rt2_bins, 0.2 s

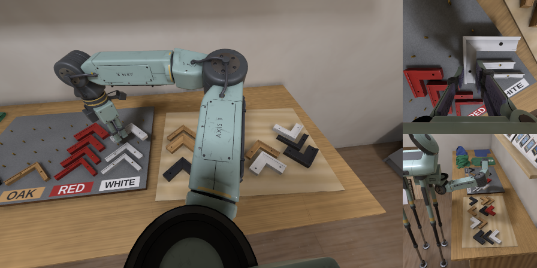R 649 240 80, 0 0 -100, -73 -68 1, 23. Base. Head -8 50. Camera 232 -10 525, 64 -9 -77, -14 -99 0

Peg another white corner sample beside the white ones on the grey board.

0 124 138 120 128 127 129 226 128 128 128 128 128
